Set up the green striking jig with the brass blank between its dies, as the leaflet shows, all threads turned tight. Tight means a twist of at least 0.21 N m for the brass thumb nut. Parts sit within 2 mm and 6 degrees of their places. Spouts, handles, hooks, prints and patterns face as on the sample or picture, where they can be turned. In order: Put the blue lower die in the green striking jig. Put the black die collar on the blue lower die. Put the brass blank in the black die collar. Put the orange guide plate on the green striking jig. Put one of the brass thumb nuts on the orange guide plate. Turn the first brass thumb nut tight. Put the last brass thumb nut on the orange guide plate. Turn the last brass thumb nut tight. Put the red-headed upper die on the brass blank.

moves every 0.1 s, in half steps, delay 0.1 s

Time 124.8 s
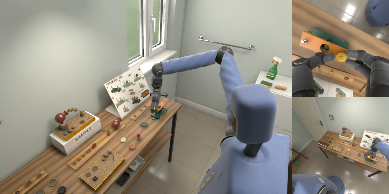C535 R519731538500600500494500400030t500473659i515525660m485526660e624618536

R500496498500404500500
R500496498500404500500e495488497
R499496496500402500500
R499496496500404500500
R499498496500404500500e498494498
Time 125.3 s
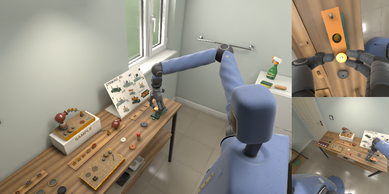C535 R519731538500600500575500434030t500473659i515525660m485526660e623615535

R499498496500402502500e497490496
R499496496500404502500
R503498495500404500500e495486495
R501498496500408500500t500504500i500496500m500495500
R499498496500422500500t500508500i500493500m500492500e501516506
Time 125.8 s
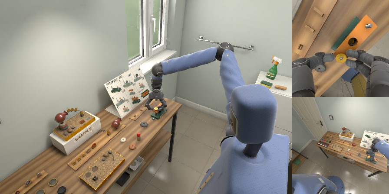C535 R519732537500600500598500518030t500473659i515525660m485525660e622611534

R502498498500440500500t500504498i500497498m500496498
R502498500500468500500t500501500i500499500m500499500
R502498498500494500500t500504497i500496498m500496498
R501496496500522500500t500510495i500491497m500491496
R500496498500548500500i500492497
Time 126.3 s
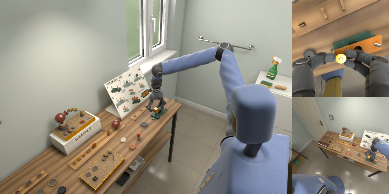C535 R519732537500600500587500550020t500477658i515519659m485520660e622613535

R500496498500572500500
R500496498502588500500t500510495i500494497m500491496
R500496498502594500500t500512493i500492496m500489495e503516506
R502496498500596500500t500513493i500491496m500488495
R502496498500598500500i500491495m500488494e505516505
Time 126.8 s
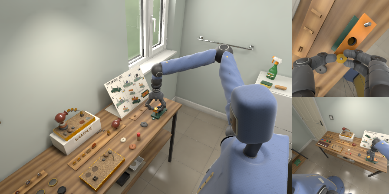C535 R519732538500600500597500477016t500479657i515517658m485519659e623618536

R500496498502598500500t500515492i500488495m500485494
R500494498502596500500e501512504
R499494496500594502500
R499496496500592500500e500504502
R500496498500590500500e496496499
